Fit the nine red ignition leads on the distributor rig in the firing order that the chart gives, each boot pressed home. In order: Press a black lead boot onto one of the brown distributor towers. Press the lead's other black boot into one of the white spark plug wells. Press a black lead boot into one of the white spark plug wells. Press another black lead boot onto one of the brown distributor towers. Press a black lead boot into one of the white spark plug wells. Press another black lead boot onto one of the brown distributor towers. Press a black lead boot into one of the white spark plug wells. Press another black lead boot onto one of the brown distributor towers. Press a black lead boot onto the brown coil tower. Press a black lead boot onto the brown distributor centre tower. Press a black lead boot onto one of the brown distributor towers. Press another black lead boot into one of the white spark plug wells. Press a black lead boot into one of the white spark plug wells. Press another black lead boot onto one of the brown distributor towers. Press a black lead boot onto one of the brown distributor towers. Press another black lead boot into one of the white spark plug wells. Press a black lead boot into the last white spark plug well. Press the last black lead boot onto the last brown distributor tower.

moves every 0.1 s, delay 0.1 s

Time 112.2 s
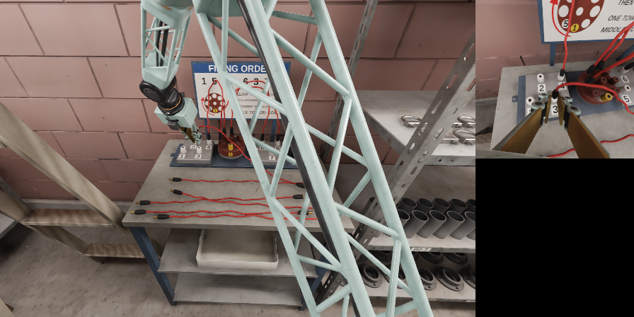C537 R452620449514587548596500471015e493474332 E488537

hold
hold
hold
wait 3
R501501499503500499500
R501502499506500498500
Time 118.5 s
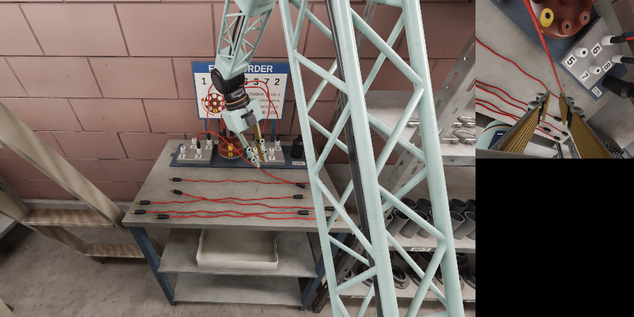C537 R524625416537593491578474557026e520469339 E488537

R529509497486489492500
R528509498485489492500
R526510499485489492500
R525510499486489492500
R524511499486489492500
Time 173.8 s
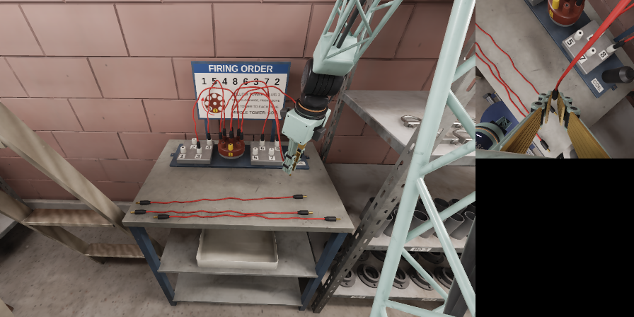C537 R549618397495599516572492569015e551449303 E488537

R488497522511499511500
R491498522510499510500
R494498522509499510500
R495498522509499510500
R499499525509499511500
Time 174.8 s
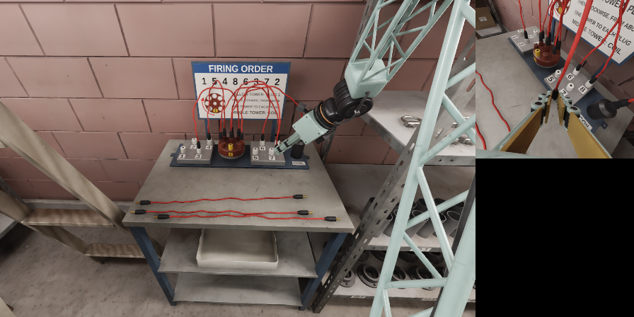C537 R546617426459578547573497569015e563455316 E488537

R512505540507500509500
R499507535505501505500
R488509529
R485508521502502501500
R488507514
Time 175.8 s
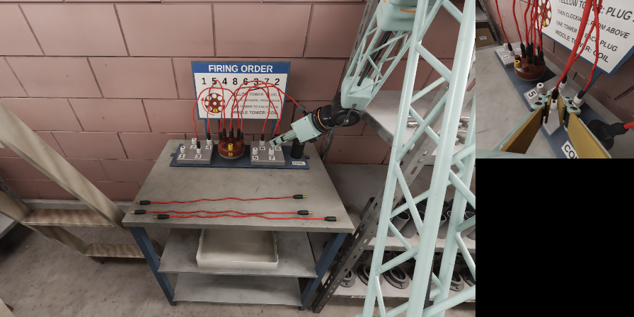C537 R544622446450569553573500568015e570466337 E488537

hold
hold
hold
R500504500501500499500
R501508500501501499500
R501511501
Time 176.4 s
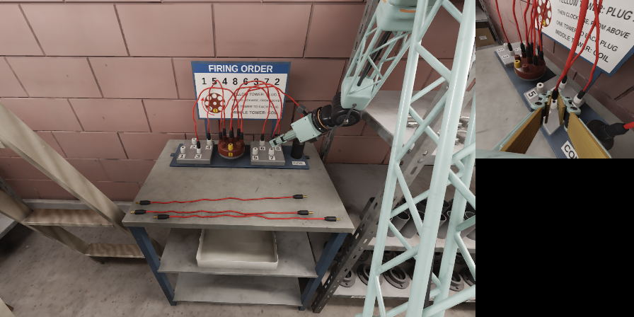C537 R544623447451569553573500569015e570467338 E488537

R500510500
R500507500
R500503500
hold
hold
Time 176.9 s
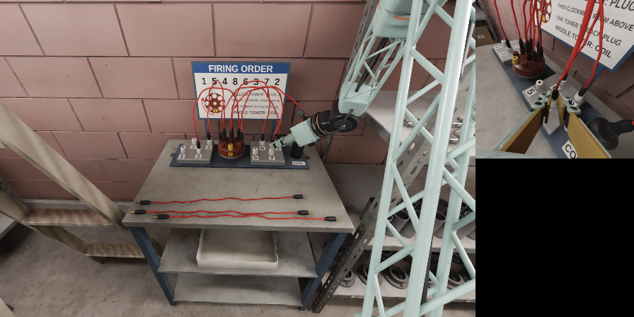C537 R544627447451569554573499568015e571468340 E488537

R500507500
R500513500
R500516500
R500515500
R500513500
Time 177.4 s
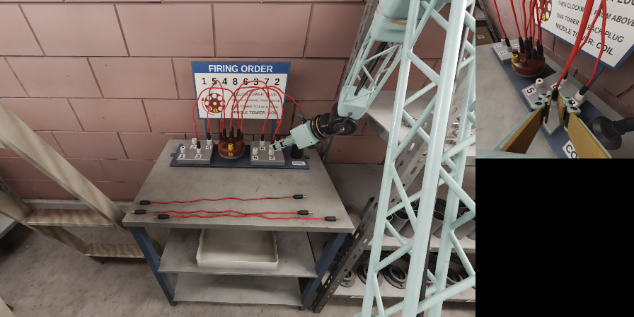C537 R544629447451568555573499568015e572470343 E488537

R500510500
R500505500
R500499500
R500498500
hold
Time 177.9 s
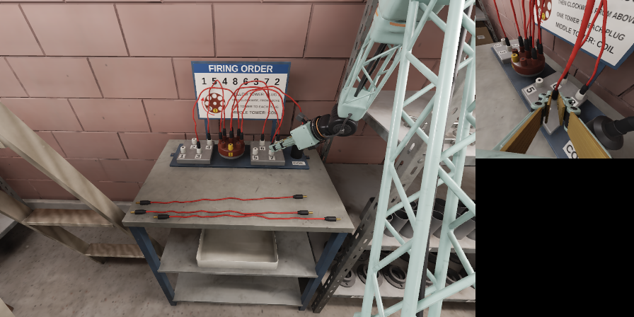C537 R544630447451568554573499568015e572470342 E488537

hold
R500499500500500500510
hold
R502498499
R504497496
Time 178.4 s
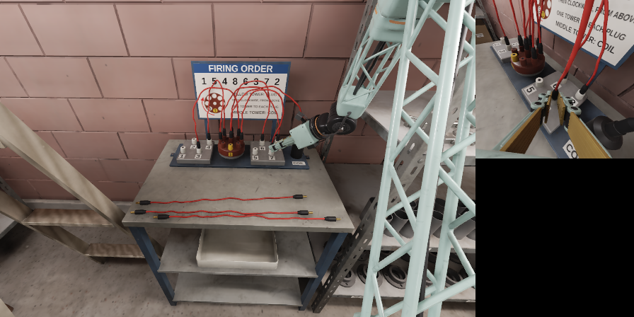C537 R544629447452569554573499568022e571470342 E488537

R509492490
R513487484
R516486476500499498500
R514489471498498496500
R505493469496496492500
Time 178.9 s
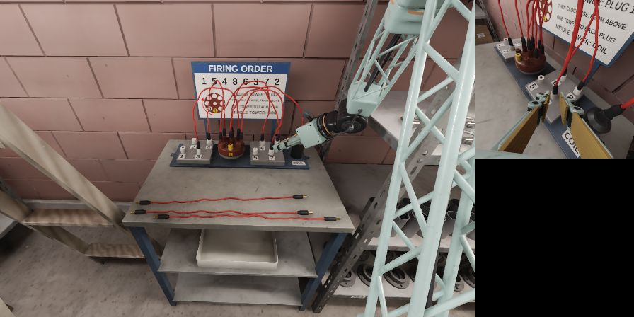C537 R549625440452570554573498568026e573466335 E488537

R497499469494494488500
R490503470492493485500
R489504471492493483500
R488504472492494483500
R489504474492494484500
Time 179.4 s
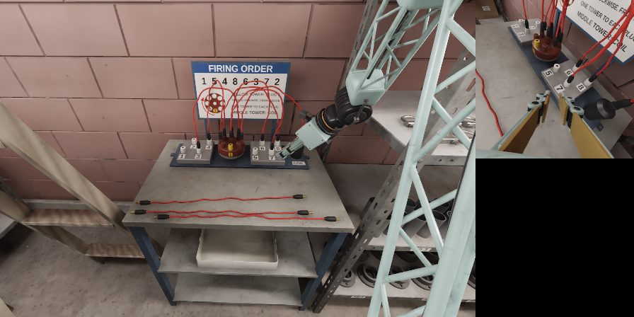C537 R548624424463582544565489575026e565457322 E488537

R491503479493494486500
R492504482494494487500
R493504484494495488500
R494503484494496489500
R495504486494496489500
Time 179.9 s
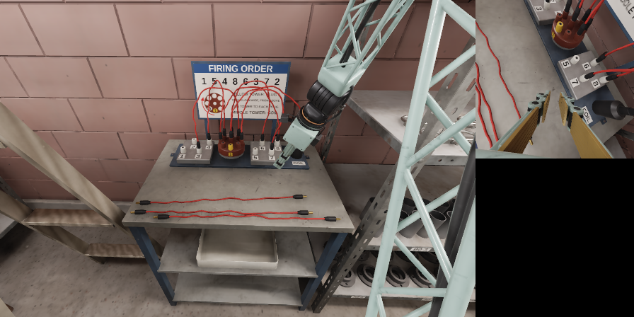C537 R544625414479592533555483582026e554453314 E488537

R494504486495495489500
R494504486495495489500
R495503485494495488500
R496503486494495487500
R495504485494495486500
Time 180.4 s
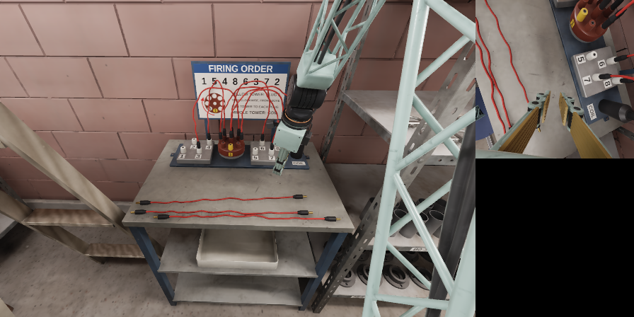C537 R541627405497597523544480588026e547452312 E488537

R495505483493494484500
R495505483493494483500
R496505485493494483500
R497506485492493483500
R498507486492493482500
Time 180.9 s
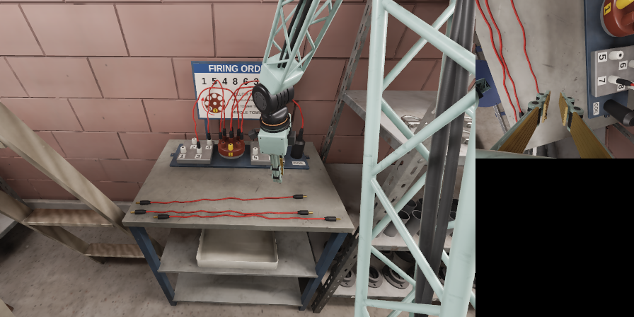C537 R539629398519597515530480593026e536454314 E488537

R498506487492493482500
R498506488493494483500
R500506489492494483500
R501507490492493483500
R501507492493493483500
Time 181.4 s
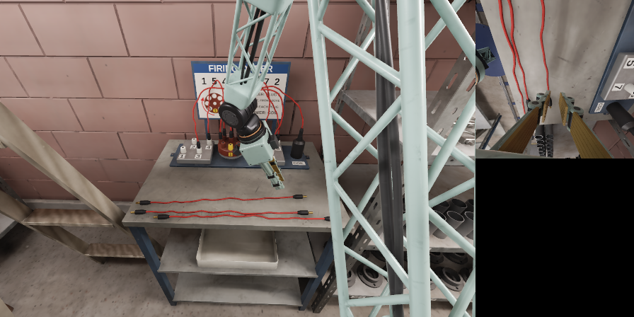C537 R539632391548588507511486598026e522460323 E488537

R501507492493494482500
R502506494493494483500
R502506496494494485500
R502504496495496489500
R501503497497498493500
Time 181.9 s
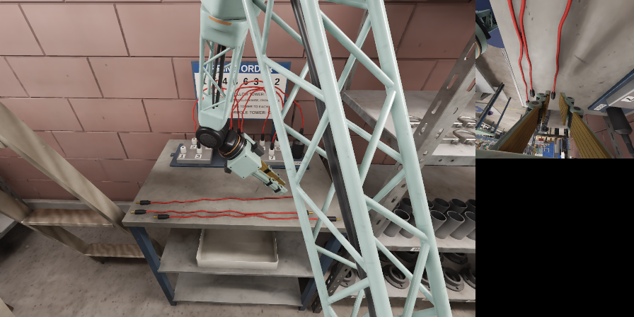C537 R540635387570571505497497600026e506470334 E488537

R501502498498499496500
hold
R500500500
hold
R501500500
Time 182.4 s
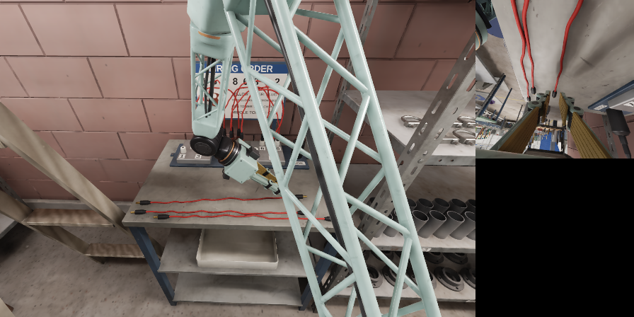C537 R540636386575567504494500600026e502473337 E488537

R505502500501500498500
R510503501501500496500
R519506501500500492500
R529509502500500488500
R531512502501499488500
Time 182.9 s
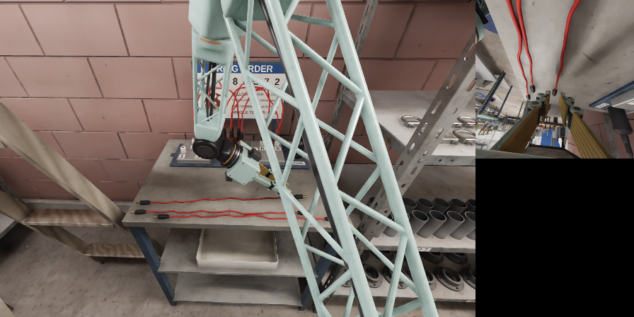C537 R544637387578562504494500600026e501476341 E488537

R527514502501499490500
R519513500501499493500
R511515501
R505510500
R502506500
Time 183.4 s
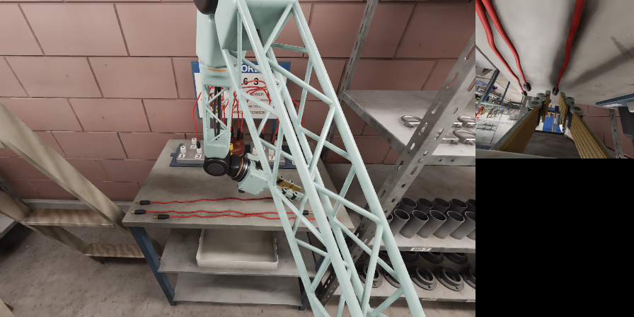C537 R556644388586550505494500600026e498487354 E488537

R500502500
R500501500500500500500
hold
R500500500500500500474
hold
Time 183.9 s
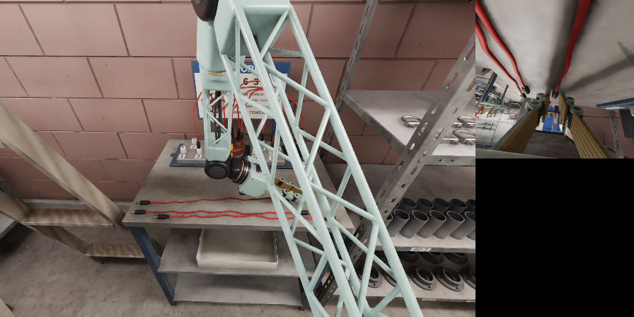C537 R557645388586550505494500600026e498489355 E488537

hold
hold
hold
hold
hold
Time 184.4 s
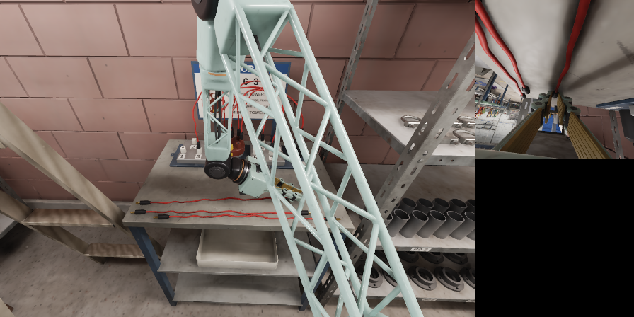C537 R557645388586550506494500600015e498489355 E488537

hold
R499496500
R497492500
R495485500501501502500
R493481501502502504500
R492480501504505508500
R492484502505507512500
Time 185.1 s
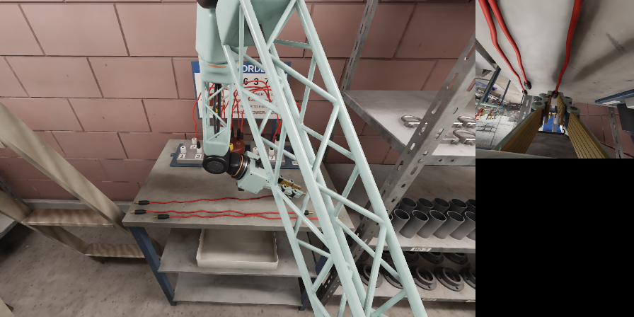C537 R555640388585552505495498600015e500484350 E488537

R492488504506508515500
R492490506507508516500
R492490508507508517500
R492490508507508517500
R492491509507508517500
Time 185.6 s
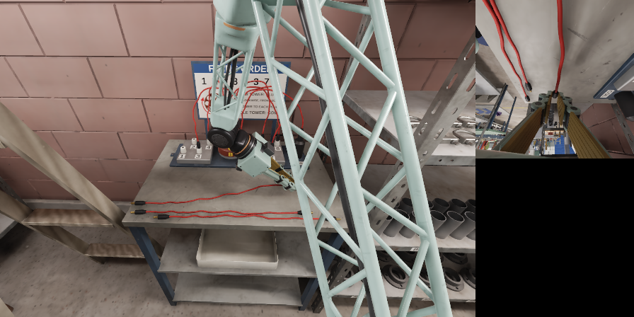C537 R550633390570571502510487599015e513469337 E488537

R492491511507508517500
R492491513507507517500
R492491514508507517500
R492491514508508517500
R492491516508508517500
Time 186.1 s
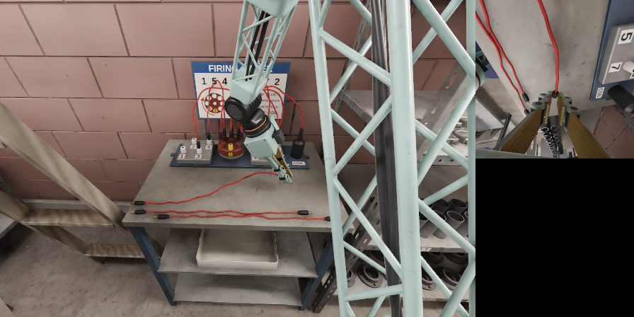C537 R546629395550586503527482595015e526460325 E488537

R492492518507508517500
R492492519507508517500
R493492520508507517500
R493492520508507517500
R492493522508508517500
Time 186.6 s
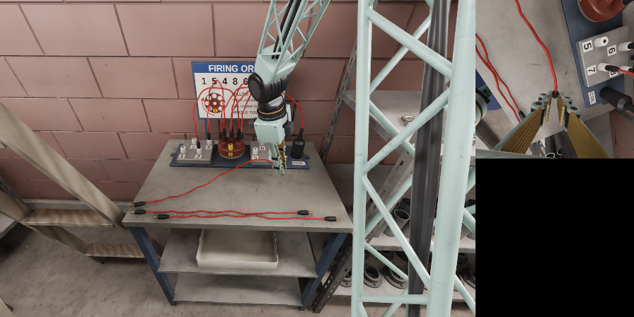C537 R542624405522597510548480586015e537455318 E488537

R492493524508508517500
R492493525508508517500
R493493525508507517500
R493494526508507517500
R493494526508507516500
